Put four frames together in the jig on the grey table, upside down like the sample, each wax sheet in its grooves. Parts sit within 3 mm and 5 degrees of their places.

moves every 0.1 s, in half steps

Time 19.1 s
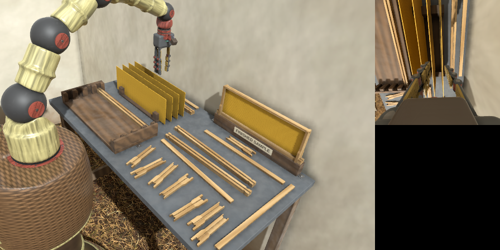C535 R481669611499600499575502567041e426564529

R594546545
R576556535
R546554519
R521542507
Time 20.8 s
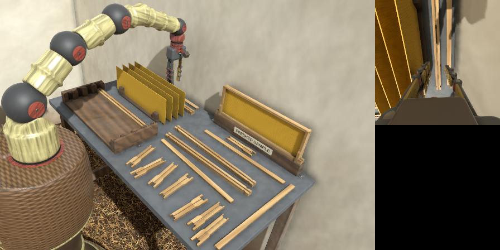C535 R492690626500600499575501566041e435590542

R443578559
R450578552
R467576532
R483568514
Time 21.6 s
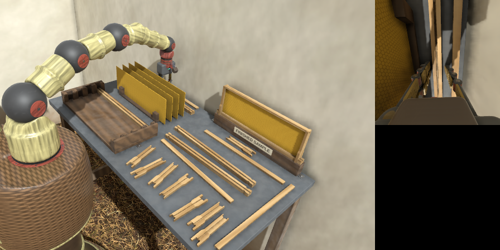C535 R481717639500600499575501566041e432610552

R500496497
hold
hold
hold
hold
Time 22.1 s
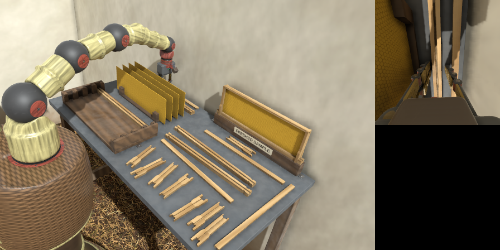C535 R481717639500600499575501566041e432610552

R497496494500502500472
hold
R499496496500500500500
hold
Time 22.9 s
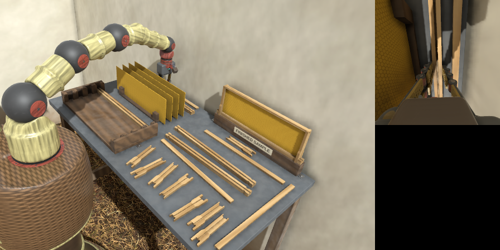C535 R481717639500600499575501566024e432610552

hold
hold
hold
hold
R500472494
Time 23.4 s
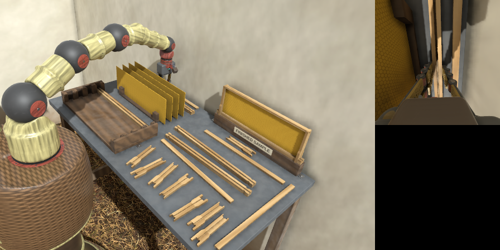C535 R481717639500600499575501566024e432610552

R500442494
R497406494
R493388490
R487376484
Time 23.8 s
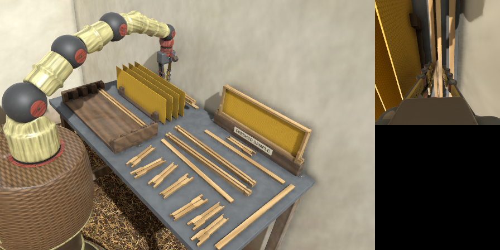C535 R480698638500600500575500566024e430599550

R482374479
R472378468
R460384458
R443400441
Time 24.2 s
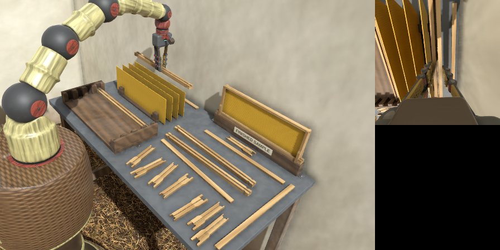C535 R474673631500600500575500566024e425578542

R430418428
R421448415499498501500
R416472411
R414496408
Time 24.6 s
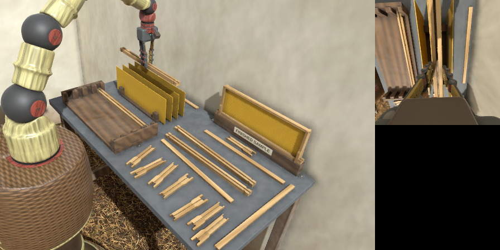C535 R456664613500600500575499567024e413556527

R414508408
R412516407
R412520407
R415530410
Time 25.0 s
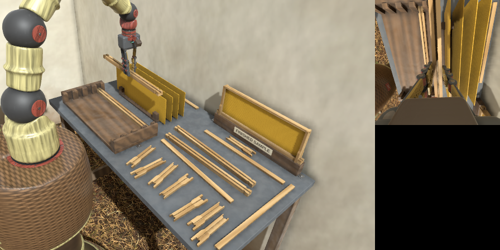C535 R437668594500600500575500567024e402544512

R418542413499498501500
R425558420
R433572431
R453584448
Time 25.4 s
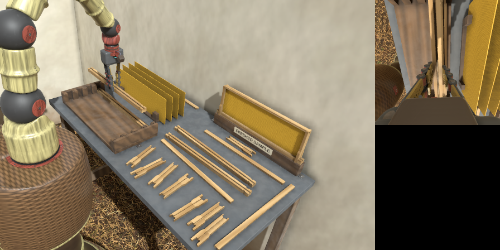C535 R422682578500600500574500567024e396541505

R471588467
R487572484
R497550494
R500522497
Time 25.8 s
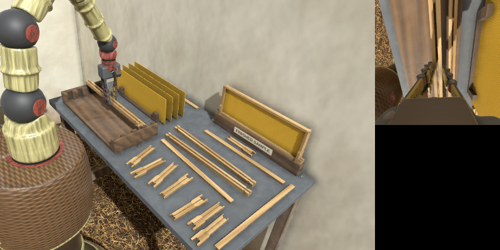C535 R419697576500600499574501567024e397547511

hold
R500494494
hold
hold
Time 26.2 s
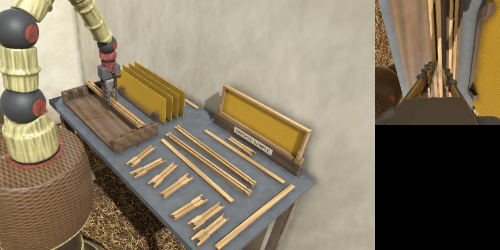C535 R419697575500600499574500567024e397547511

hold
hold
hold
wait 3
R500506497
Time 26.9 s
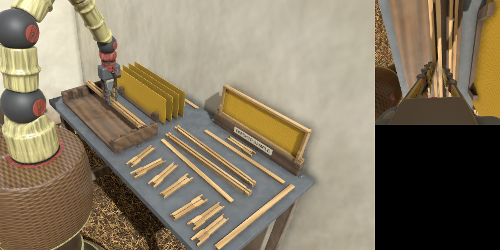C535 R419697575500600499574500567024e397547511

R499516499
R499520499
R501518499
R501526499
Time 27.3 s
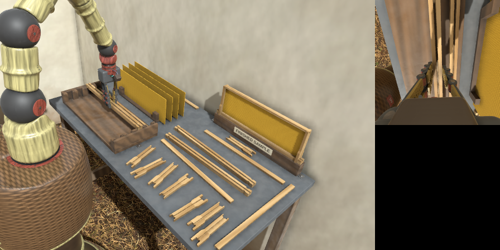C535 R419702576500600499574501567024e398549514

R500536497
R500538497
R500534497
R500524497
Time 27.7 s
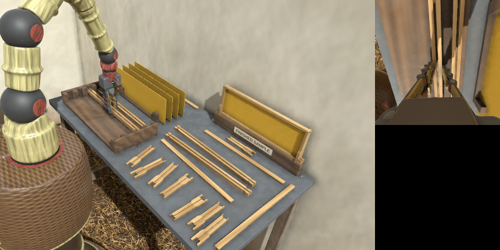C535 R419710575500600499574501567024e400554519

R500514497
hold
hold
hold
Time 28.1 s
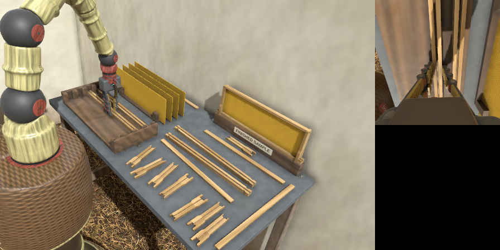C535 R419712575500600499574501567024e400555520

R500500497500500500514
hold
hold
hold
R500498497
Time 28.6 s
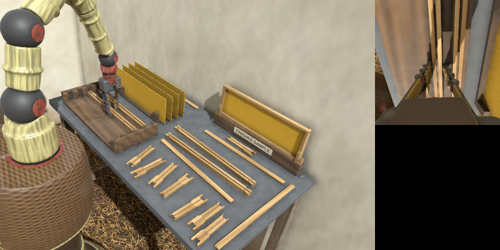C535 R419713575500600499574501567035e400556520

hold
hold
hold
hold
hold
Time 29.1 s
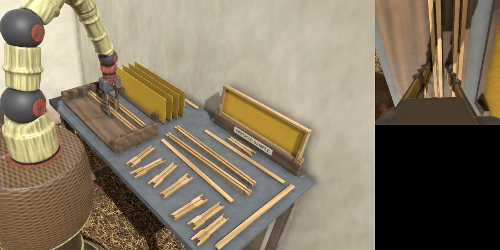C535 R419713575500600499574501567038e400555520

R500470497
R504444496500504500503
R526432481500524500500
R550438465500546500500
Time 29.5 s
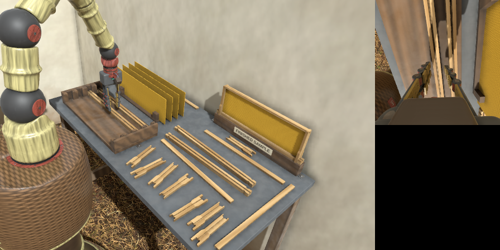C535 R423702573500600499582500558038e399550514

R567456457501560501500
R573472454500566500500
R573482454499568501500
R573484457499568499500
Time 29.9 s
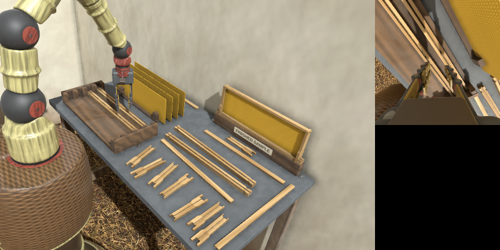C535 R438697564499600500599501512041e405546506

R573484454499568499500
R571484453499568499500
R573484452499568499500
R574484453499568499500
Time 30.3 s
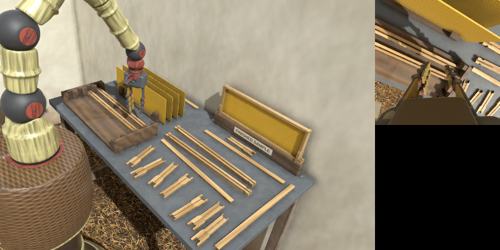C535 R454694554499600500592501462041e411545501

R573484454499568499500
R573486454499568499500
R573486454500568497500
R573484454500568497500
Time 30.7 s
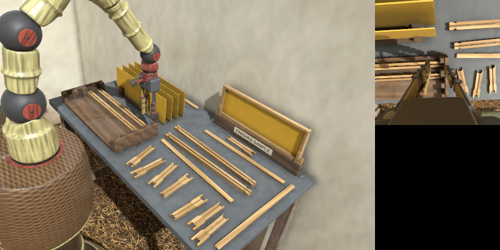C535 R470691545499600500562500421041e417545496

R571482453500568500500
R571482453500568500500
R573484454499568499500
R573484454499568499500
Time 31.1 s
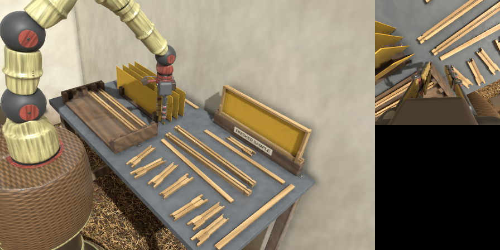C535 R486688535499600500515500401041e424545491

R571484453499568499500
R571484453499568499500
R570486454499568499500
R570484457499566499500
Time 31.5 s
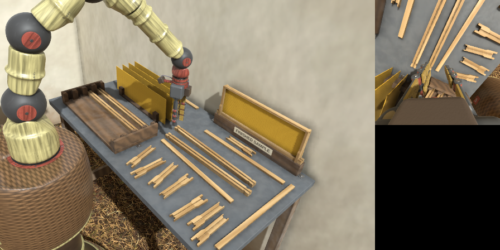C535 R502686526499600500464500407041e431547487

R566484458499562499500
R560486461499558499500
R544490471499544499500
R529490481500530497500
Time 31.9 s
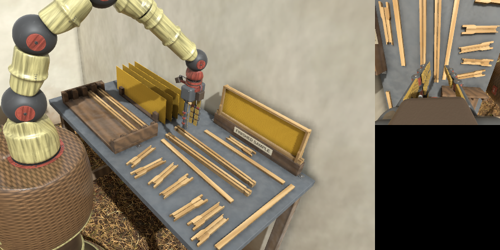C535 R514684519499600500432499427041e437550485

R513492490500516497500
hold
hold
hold
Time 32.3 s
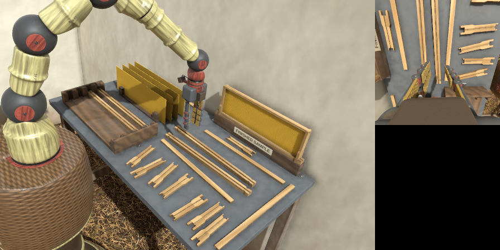C535 R515683518500600500429500430041e438550484

hold
hold
R494496500
R493496501
hold
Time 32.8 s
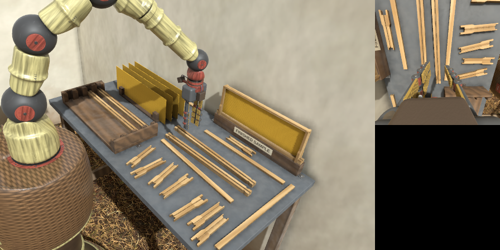C535 R514683518500600500429500430041e437550484

hold
hold
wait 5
R512514486
R529534469
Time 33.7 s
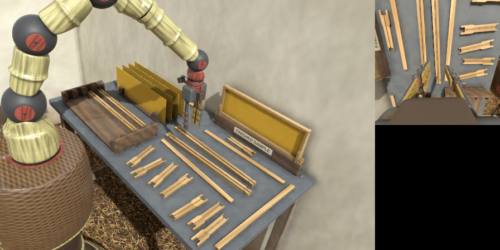C535 R515684517500600500429500430041e439550484

R545556451
R557568441
R559576437
R552578444
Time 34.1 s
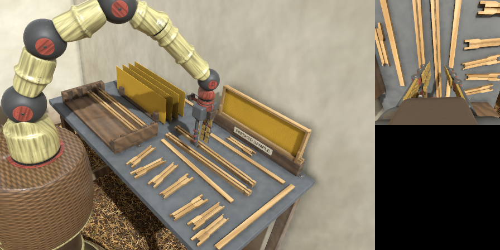C535 R527699505499600500429499430041e451560481

R533576462
R513568482
R501552496
R499534499
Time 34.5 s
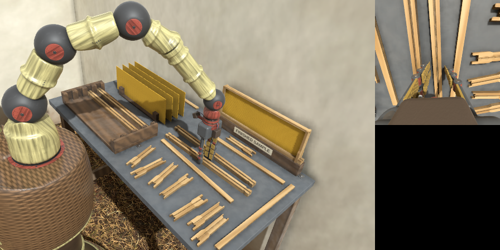C535 R532714500499600500429499430041e460570480

R497516500
R497504500
R497498500500500500500
hold
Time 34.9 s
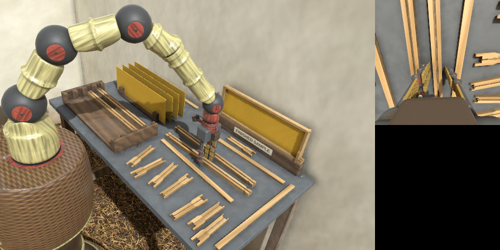C535 R532717500499600500429499430041e461572481

hold
R497496500500500500472
hold
hold
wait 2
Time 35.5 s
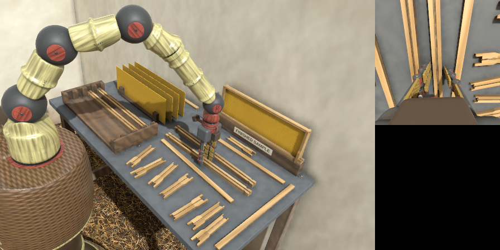C535 R532717500499600500429499430033e461572481

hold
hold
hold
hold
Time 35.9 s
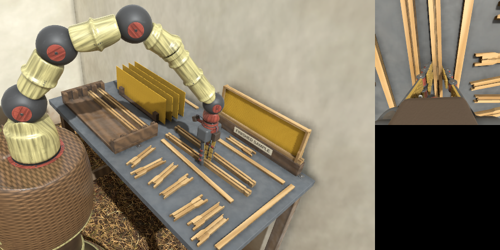C535 R532717500499600500429499430024e461572481

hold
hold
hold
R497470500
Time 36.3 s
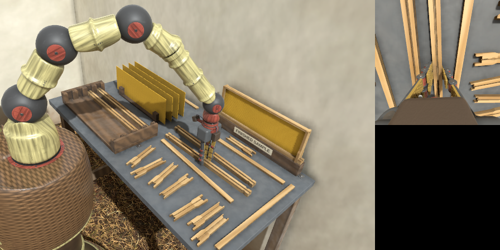C535 R532717500499600500429499430024e461572481

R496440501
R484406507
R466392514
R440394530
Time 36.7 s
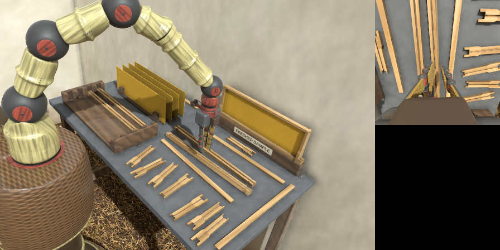C535 R528697502500600500429500430016e452561479

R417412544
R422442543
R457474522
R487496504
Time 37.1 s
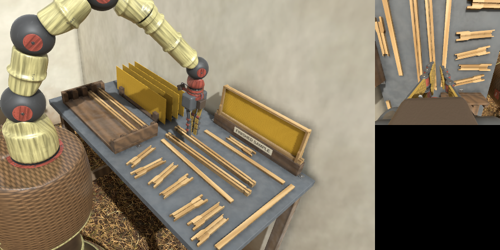C535 R515687509500600499429500430013e439550481

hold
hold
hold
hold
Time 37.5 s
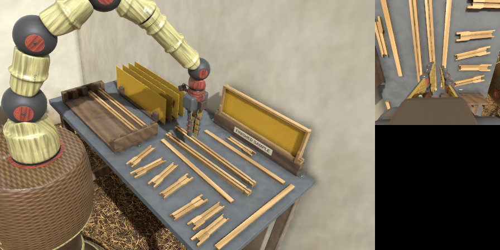C535 R516688509499600500429499430013e440551481

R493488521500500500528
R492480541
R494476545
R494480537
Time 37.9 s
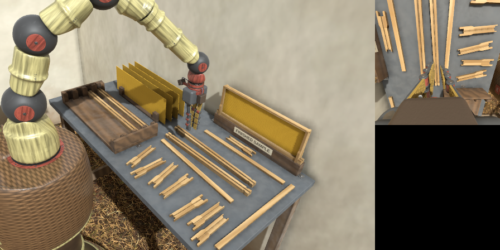C535 R515684517499600499429499430019e438550483

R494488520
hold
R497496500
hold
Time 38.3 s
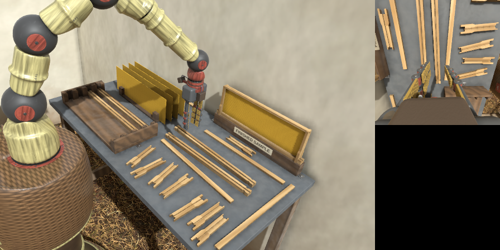C535 R514684518499600499429499430041e438550484

R497496500
hold
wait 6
R512512486
R529532469
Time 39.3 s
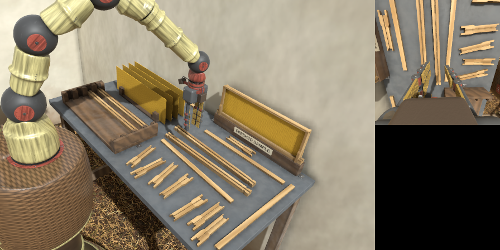C535 R516686516499600499429499430041e439551484

R546554450
R556568440
R557578439
R552578444
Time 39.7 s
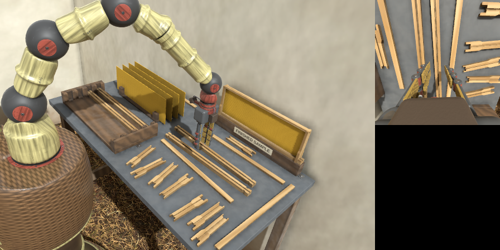C535 R529702504498600500429498430041e451561481

R533574462
R514568480
R501552496
R497536500
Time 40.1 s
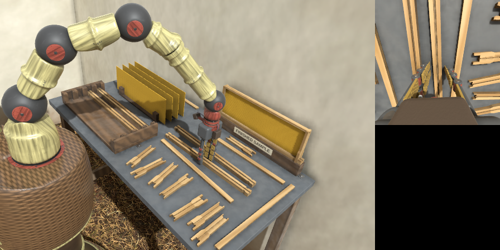C535 R532715501498600500429498430041e460571481

R497516500
hold
hold
R497498500
